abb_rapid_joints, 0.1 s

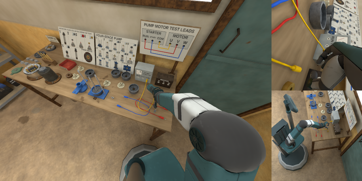R joints -73 33 112 -20 -59, 259 590 49, 63 31 -71, -45 89 -1, 14, tips 18 26 107, 18 67 108, 7 43 74. Torso joints 528. Base. Head 70 56. Camera -36 240 667, 19 52 -83, 94 -34 0
MoveAbsJ [-73.3,32.5,112.2,-19.5,-59.2], vmax, fine, tool0;
g_MoveTo 13.8;
Set_thumb [17.5,26.5,106.7];
Set_index [17.6,67.4,107.8];
Set_middle [6.5,43.1,74.1];
Set_torso [528.0];
Set_base [0.0,0.0,0.0];
Set_head [70.0,56.2];

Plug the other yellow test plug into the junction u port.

MoveAbsJ [-73.0,33.3,112.8,-21.5,-59.1], vmax, fine, tool0;
Set_index [17.7,67.9,107.7];
Set_middle [6.5,43.1,74.6];
Set_base [0.1,0.0,0.0];
